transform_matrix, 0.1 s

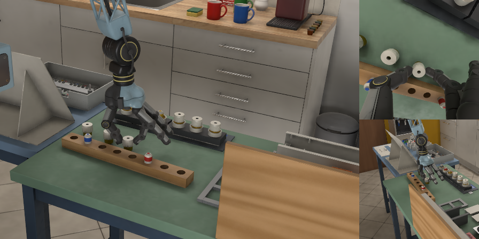R 684 0 41, 4 -7 -100, 42 -91 8, 29, tips 0 -28 176, 30 120 161, 0 24 178, -30 120 161. Camera -410 -792 742, 79 45 -43, 51 -86 5
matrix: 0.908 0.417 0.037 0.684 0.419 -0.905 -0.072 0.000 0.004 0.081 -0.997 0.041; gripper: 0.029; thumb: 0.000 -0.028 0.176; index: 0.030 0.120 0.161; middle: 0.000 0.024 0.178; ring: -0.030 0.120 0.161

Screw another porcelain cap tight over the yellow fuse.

matrix: 0.906 0.421 0.037 0.684 0.422 -0.904 -0.072 0.000 0.004 0.081 -0.997 0.054; gripper: 0.013; thumb: 0.000 -0.017 0.172; index: 0.030 0.112 0.167; middle: 0.000 0.008 0.172; ring: -0.030 0.112 0.167
